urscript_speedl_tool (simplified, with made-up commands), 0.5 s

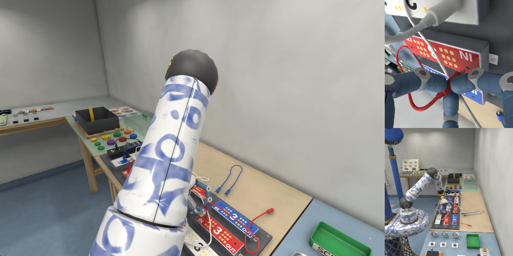R 47 472 455, 65 71 -27, 6 31 95, 9, tips 0 -11 132, 10 5 130, -12 9 132. Base. Camera 538, 1 37 93, 100 -1 0

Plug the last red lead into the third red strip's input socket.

speedl(in_tool([0.001, 0.010, 0.019, -0.01, 0.01, 0.00]), a=5)
rq_move(255)
set_thumb([0.000, 0.000, 0.002])
set_index([-0.003, -0.003, -0.001])
set_middle([0.004, -0.002, -0.002])
set_base([0.000, 0.000, 0.000])
